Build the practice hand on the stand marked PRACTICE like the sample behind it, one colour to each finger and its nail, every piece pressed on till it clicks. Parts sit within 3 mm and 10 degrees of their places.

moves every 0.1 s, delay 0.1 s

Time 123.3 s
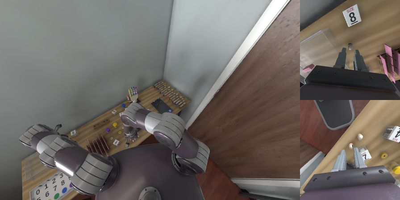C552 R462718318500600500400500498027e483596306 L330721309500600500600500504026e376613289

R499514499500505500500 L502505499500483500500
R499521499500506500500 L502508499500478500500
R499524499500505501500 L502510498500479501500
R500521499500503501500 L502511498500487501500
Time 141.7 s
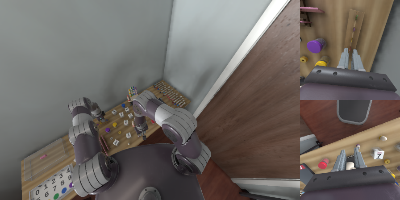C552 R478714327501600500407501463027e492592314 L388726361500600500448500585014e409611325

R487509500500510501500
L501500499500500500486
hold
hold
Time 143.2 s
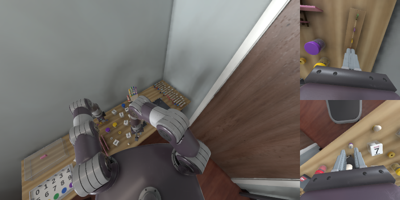C552 R473718328500600500403500475027e490596314 L388727361500600500448500585000e409612325

R499522499501501500500
R499524499
R500521499
R500515499500500501500
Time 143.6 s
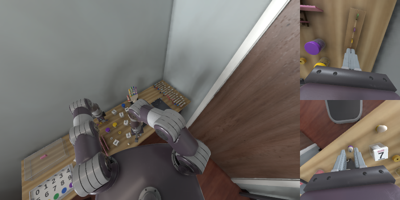C552 R472727328501600500403501476027e488605315 L388727361500600500448500585001e409612325

R500508499
R501503499
hold
hold
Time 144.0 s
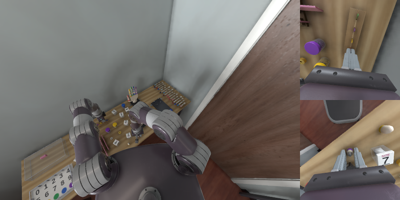C552 R472731328500600500403500476027e488607315 L388727361500600500448500585001e409612325

R501499500500500500474
hold
hold
hold
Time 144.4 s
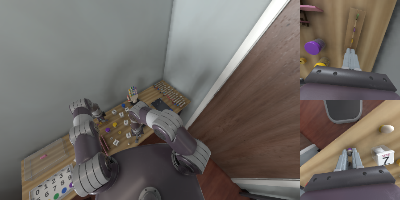C552 R472731328500600500403500476017e488607315 L388727361500600500448500585001e408612325

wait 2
R501489499
R501476499
R502459499
R504446500500498500500
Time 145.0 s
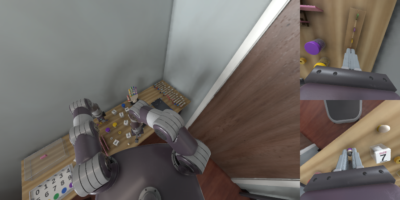C552 R472724328499600500403500476017e489598314 L388727361500600500448500585001e408612325

R508438501500489500500
R512436502499478499500
R515437504499470499500
R517439506500465499500
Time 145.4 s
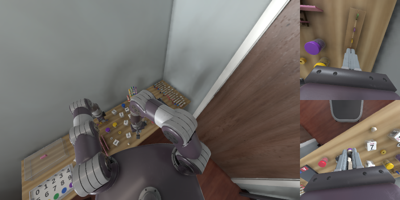C552 R475702328499600501408499461017e494580311 L388727361500600500448500585001e408612325

R520442507500463499500
R523443509499462499500
R526446512499461499500
R529448515500460499500
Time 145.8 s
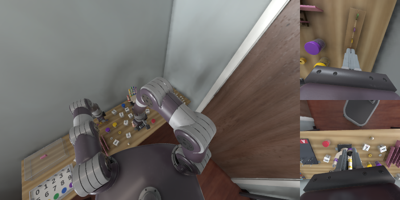C552 R484675332499600500444499417017e511557305 L388727361500600500448500585001e408612325

R531454520500461499500
R532461525500462499500
R526478531500466499500
R516496534500470499500
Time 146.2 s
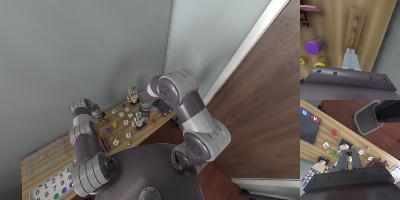C552 R496658341499600500496500400017e521549303 L388727361500600500448500585001e408612325

R499518535501470500500
R485532533501468500500
R475538527501468500500
R472537521501471501500
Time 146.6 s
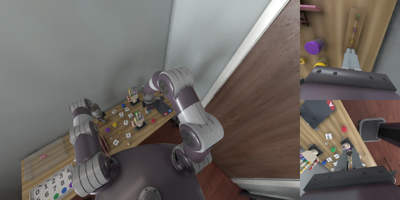C552 R494666354500600499538499408017e515560315 L388727361500600500448500585001e408612325

R474531514501478501500
R479523509501484501500
R489513505501491501500
hold
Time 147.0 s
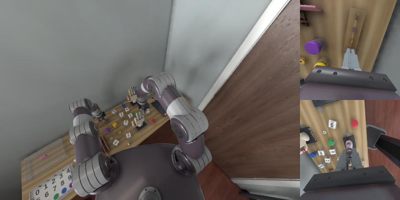C552 R485677360500600499562499421017e510568320 L388727361500600500448500585001e408612325

R500500500
hold
R500500499
R499505497500501500500
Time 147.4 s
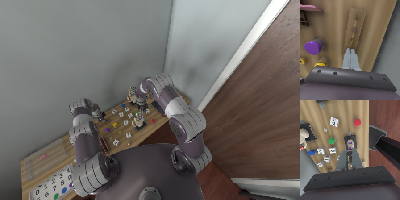C552 R483678360500600500564500423017e509570321 L388727361500600500448500585001e408612325

R497511495
R497515495
R499516497
R501515499
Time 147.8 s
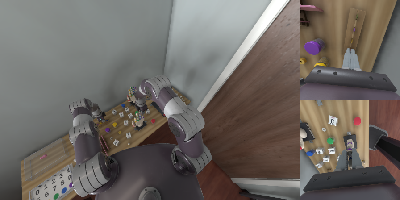C552 R482682359500600500563500423017e507572322 L388727361500600500448500585001e408612325

R501512500
R502507499
R501502499
hold
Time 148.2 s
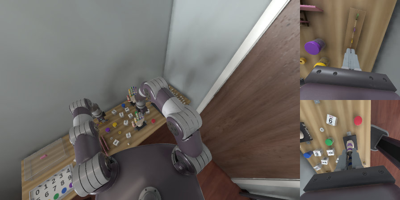C552 R482687359500600500563500423017e506576323 L388727361500600500448500585001e408612325

hold
R501504499
R501507499
R501509499
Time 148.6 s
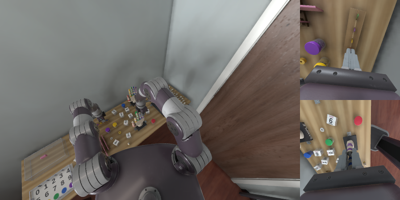C552 R482687360500600500563500423017e506576324 L388727361500600500448500585001e408612325

R502511499
R502511499500501500500
hold
hold
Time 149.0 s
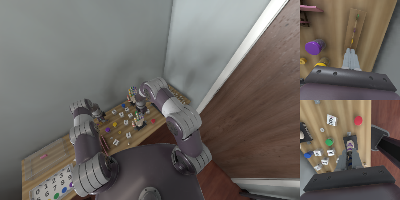C552 R482688360500600501563501422017e506577325 L388727362500600500448500585001e408613326

R501506499
R501503499499500500510
R501502499
hold
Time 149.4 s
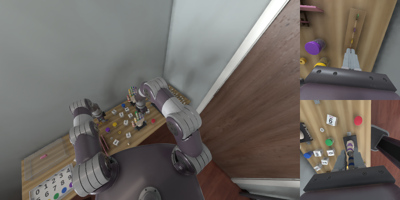C552 R482688359500600499563499422027e506577324 L388727361500600500448500585001e408612325

hold
R501496498 L501497499
R502489499 L501488499
R502480499 L501476499
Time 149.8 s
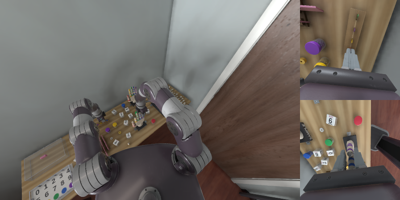C552 R482687359500600500563500422027e506575323 L388726361500600500448500585001e409610325

R502472500 L502458499500499500500
R505471501 L505445498500495500500
R517482506500501500500 L510442497500480500500
R530497509500503500500 L516448496500465500500
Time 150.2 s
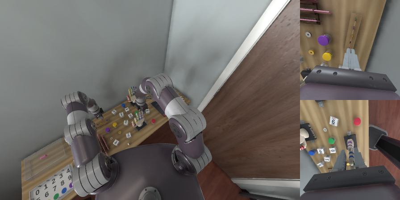C552 R485677361500600500563500422027e510568321 L390706361500600501438499579001e410592323

R540510506500503500500 L527460496500455500500
R545519497500503500500 L537473496500452500500
R539528479 L543486494500451500500
R529534462 L545494493500450500500
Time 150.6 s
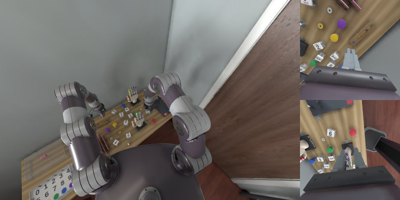C552 R499683361499600500559500420027e516569324 L400694359499600501405498533001e416580321

R517536450 L544497492500450500500
R509535445 L543495492500450500500
R505534446 L542492491500450500500
R504532450 L541489490500450500500
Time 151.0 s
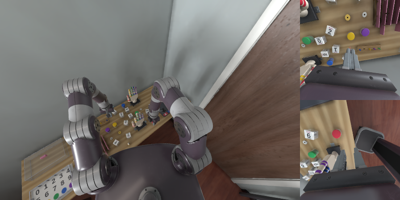C552 R506700339500600500559500420027e514576322 L420692356497600499411497455001e430573323

R505525461e492520490 L540486488500450500500e516492499
R505517474e498516488 L539485487500450499500e523483494
R503508487e501509492 L539484486500450500500e524483493
L540484484500450500500
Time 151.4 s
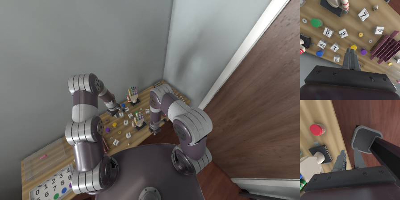C552 R507708327500600500559500420027e512582319 L435686351498600498463497407001e440565320

L541485483499450499500
L542487481499451499500
L541490480499454499500
L539493480500459499500
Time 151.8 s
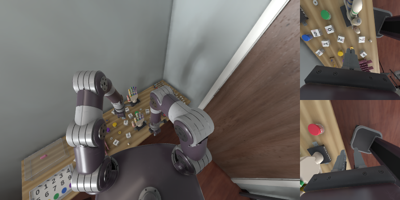C552 R507708327500600500559500420027e512583318 L452681344500600496530497405001e450559316

L533496483500467499500
L525498487500476499500
Re498500504 L514499492500487499500
hold
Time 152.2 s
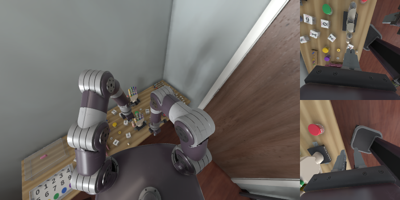C552 R507708327500600500559500420027e512583318 L462680339502600497562497422001e456557313

hold
hold
hold
hold
R500500499
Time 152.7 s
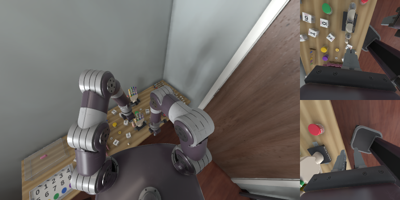C552 R507708327500600500559500420027e512583318 L462680338502600497562496422001e457557313

hold
hold
hold
L504508503
L506516507
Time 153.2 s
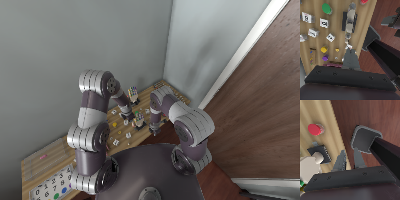C552 R507708327500600500559500420027e512583318 L462680339502600497562496422001e457558314

L505519506
L502516502
L500511500
L499506500
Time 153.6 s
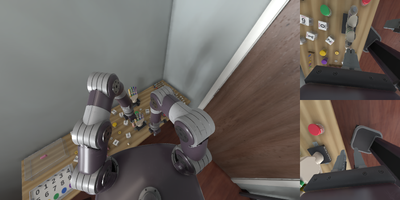C552 R507708327500600500559500420027e513583317 L464687341502600497562496422001e458563317

L498503502
L497503502
L498505501
L500506499
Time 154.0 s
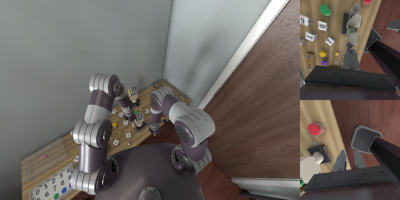C552 R507708327500600500559500420027e513583318 L463690342502600497562496422001e458566320

L501505499
hold
hold
L500502499
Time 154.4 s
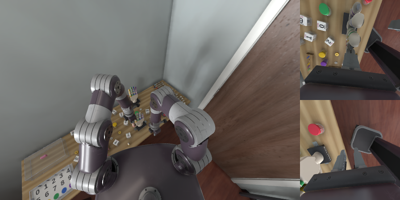C552 R507708327500600500559500420027e513583318 L463691342502600497562496422001e458567320

L500504499
L500505499
L500505500
hold
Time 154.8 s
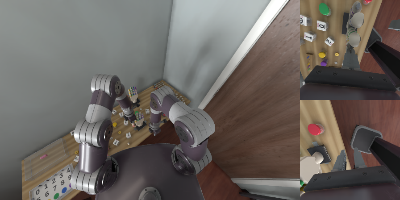C552 R507708327500600500559500420027e513583318 L463692342502600497562496422001e458567321

hold
L500500500
hold
hold
hold
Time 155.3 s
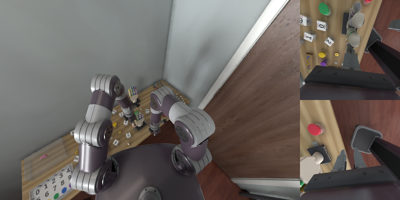C552 R507708327500600500559500420027e513583318 L463691342502600497562496422001e458567320

L500499499500500500500
hold
hold
hold
L500499499501500500513
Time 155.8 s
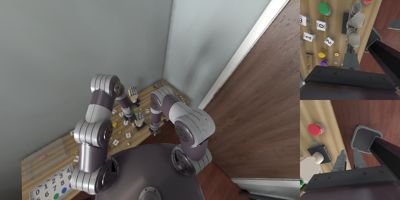C552 R507708327500600500559500420027e513583317 L463691341502600496562495422001e458567320

hold
hold
hold
L500498499
L500492499
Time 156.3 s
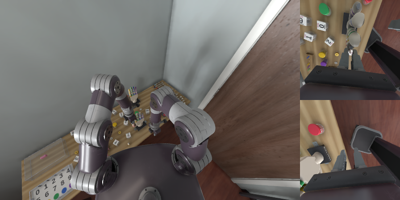C552 R507708327500600500559500420027e513583317 L463691341503600497562496422014e458567320

L500483499
L497471497500502500500
L490464493500504500513
L474468483500508501500
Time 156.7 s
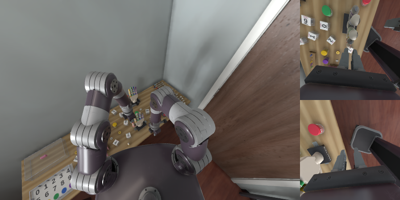C552 R507708327500600500559500420027e513583317 L461681340503600497560496420022e456558314

L458479475500513501500
R499499499 L447492468500516500500
L443501466500517500500
L442508464500518501500
